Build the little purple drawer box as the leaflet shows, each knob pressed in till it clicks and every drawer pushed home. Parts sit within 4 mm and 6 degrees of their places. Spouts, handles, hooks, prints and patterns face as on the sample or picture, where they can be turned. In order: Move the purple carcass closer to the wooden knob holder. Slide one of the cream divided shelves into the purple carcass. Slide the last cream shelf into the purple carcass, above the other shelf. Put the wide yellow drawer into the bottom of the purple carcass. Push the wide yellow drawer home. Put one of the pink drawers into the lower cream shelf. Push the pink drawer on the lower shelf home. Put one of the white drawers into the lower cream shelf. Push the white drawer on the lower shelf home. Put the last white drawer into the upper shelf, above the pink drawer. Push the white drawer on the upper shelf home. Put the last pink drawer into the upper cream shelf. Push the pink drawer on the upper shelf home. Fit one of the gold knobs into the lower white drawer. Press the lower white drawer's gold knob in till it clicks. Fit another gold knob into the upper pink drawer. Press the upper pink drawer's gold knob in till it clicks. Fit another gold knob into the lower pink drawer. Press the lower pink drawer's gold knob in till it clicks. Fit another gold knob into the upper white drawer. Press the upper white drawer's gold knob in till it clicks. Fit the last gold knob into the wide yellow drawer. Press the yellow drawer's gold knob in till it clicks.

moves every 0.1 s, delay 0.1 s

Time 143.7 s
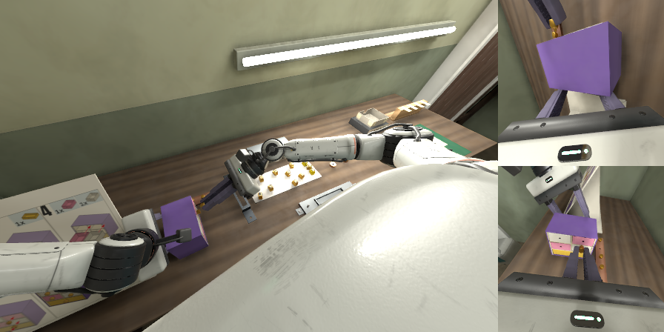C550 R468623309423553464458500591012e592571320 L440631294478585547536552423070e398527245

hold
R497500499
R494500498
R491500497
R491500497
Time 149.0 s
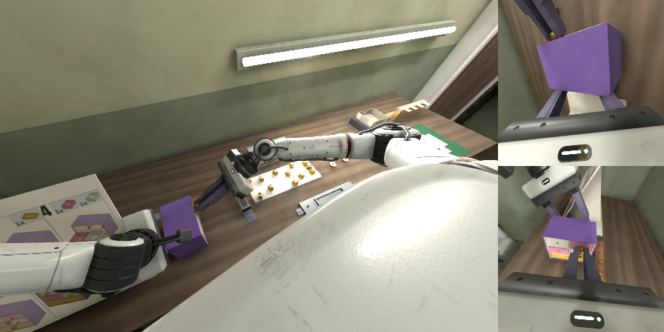C550 R463622308425554463456500590012e587572322 L440631294478585547536552423070e398527245

hold
R500500500
hold
R500500500500500500510
R500500500500500500509
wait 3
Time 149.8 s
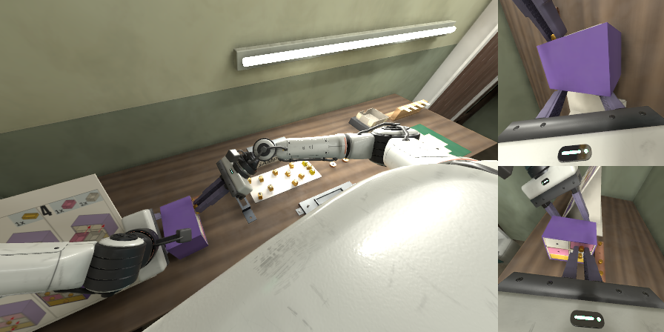C550 R463622308425554463456500590022e587572322 L440631294478585547536552423070e398527245

hold
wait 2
R503500501
R507500503500500501500
R508500504
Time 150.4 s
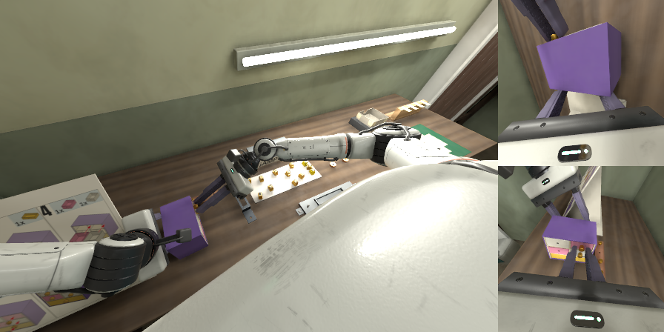C550 R464622309424554463456499590021e588572321 L440631294478585547536552423070e398527245

R507500504499500501500
hold
hold
R500500500
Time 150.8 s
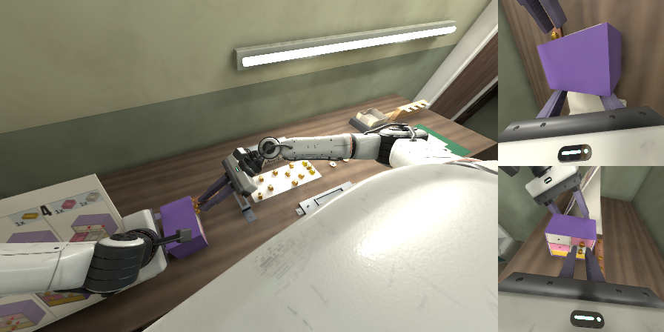C550 R466622310424553463456500590021e590572320 L440631294478585547536552423070e398527244

R500500500500501500479
hold
hold
hold
hold
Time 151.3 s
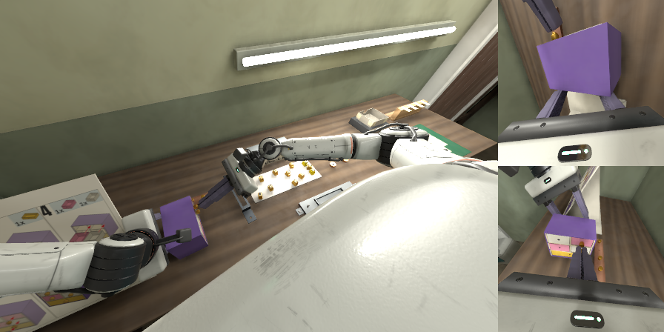C550 R466622310423553464457500590000e590571320 L440631294478585547536552423070e398527245

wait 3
R498500499
R496500498
R493500496
R491500495
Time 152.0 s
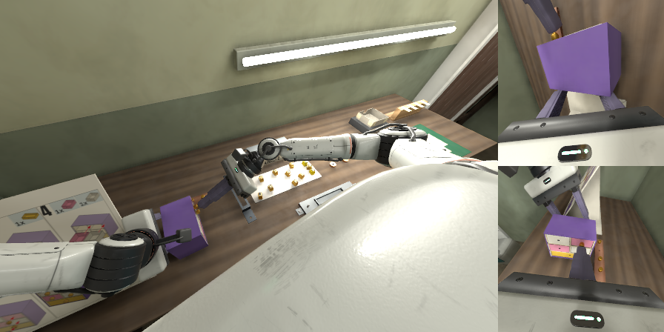C550 R465622309423553464457500590000e589572321 L440631294478585547536552423070e398527244

R489500495
R487499494
R487499493
R488498492
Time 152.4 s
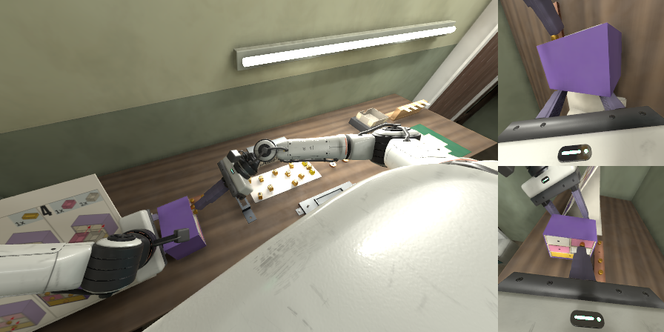C550 R462623308424554464457500590000e586573322 L437631293476585546538552423070e397527244

hold
hold
hold
R494498494
R498498496
